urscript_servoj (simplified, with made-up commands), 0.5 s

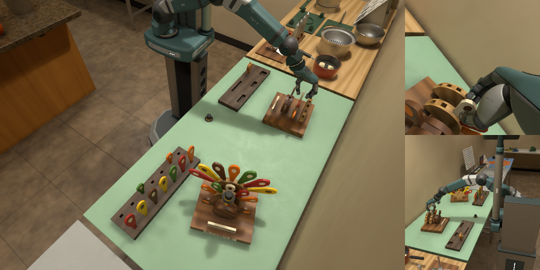R joints -90 56 61 22 -7, 46 763 164, 7 8 -99, -10 99 7, 24, tips 15 27 124, 21 67 125, 4 66 126. Torso joints 728. Base. Camera 980 811 920, -51 -32 -80, -54 84 1
servoj([-1.5745, 0.9769, 1.0601, 0.3856, -0.1214])
rq_move(191)
set_thumb([0.015, 0.027, 0.124])
set_index([0.021, 0.067, 0.125])
set_middle([0.004, 0.066, 0.126])
set_torso([0.728])
set_base([0.000, 0.000, 0.0000])

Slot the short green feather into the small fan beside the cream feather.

servoj([-1.6024, 0.7258, 1.3872, 0.3035, 0.0343])
rq_move(193)
set_thumb([0.015, 0.028, 0.124])
set_index([0.021, 0.066, 0.125])
set_base([0.000, 0.000, -0.0002])
